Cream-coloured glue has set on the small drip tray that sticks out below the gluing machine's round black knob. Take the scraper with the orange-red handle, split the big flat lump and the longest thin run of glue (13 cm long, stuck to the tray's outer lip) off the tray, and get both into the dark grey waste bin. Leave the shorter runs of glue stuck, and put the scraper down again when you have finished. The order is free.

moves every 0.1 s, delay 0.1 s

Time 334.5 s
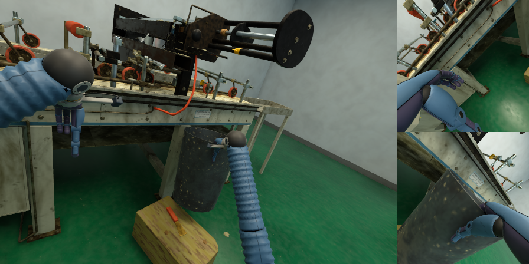C521 R546612451498597525487475596002t515529645i523545641m506547641r489549637e593645333 L428577368500600500559500419116t515527639i523389642m506389642r489388637e375582262 E461502

R459494451505494501500
R460494451505494501500
R459495451504494501500
R459494451505494501500
R459494451505494501500
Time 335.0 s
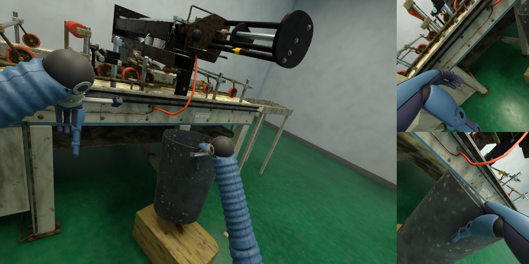C521 R525612426496597524477475594002t515529645i523545641m506547641r489550637e588654326 L428577368500600500559500419116t515527639i523389642m506389642r489388637e376582262 E461502

R459494451505494501500i498491496r500497499
R459495451504494501500
R459495451504494501500
R459494451505494501500
R459494451505494502500
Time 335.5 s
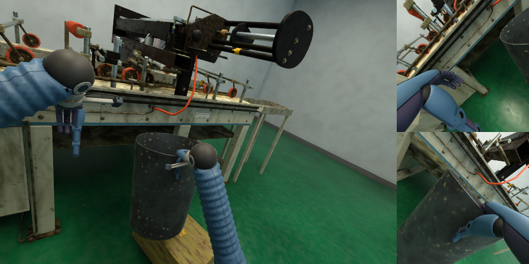C521 R501612398494597524466476591002t515529645i523545641m506547641r489550637e579659322 L428577368500600500559500419116t515527639i523389642m506389642r489388637e376582262 E461502

R459494452505493502500
R460497453505494502500
R463501455505495502500
R468510461505495502500
R473521468505496502500t504539492i497492496m499498499r501496498
